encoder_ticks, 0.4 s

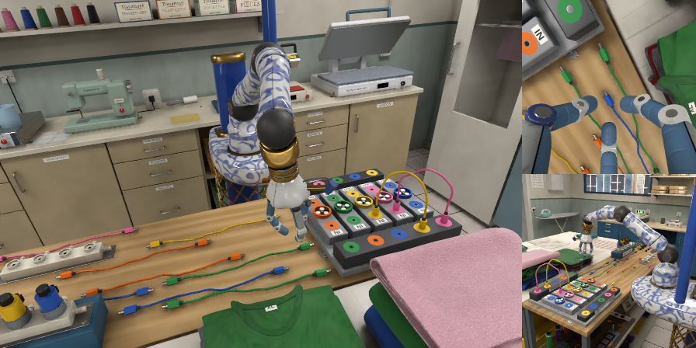R joints -8 50 -28 63 30 74 39, 643 -26 156, -1 13 -99, 52 -85 -12, 29, tips 0 -23 147, 19 11 146, -19 11 146. Torso joints 583. Base. Camera 1165 -222 612, -85 21 -48, 27 96 -7
1952,2616,1729,2769,2387,2895,2489,29,0,-23,147,19,11,146,-19,11,146,583,0,0,2048

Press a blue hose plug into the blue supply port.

1994,2660,1720,2823,2477,2843,2660,30,0,-23,146,20,11,147,-20,11,147,583,0,0,2048
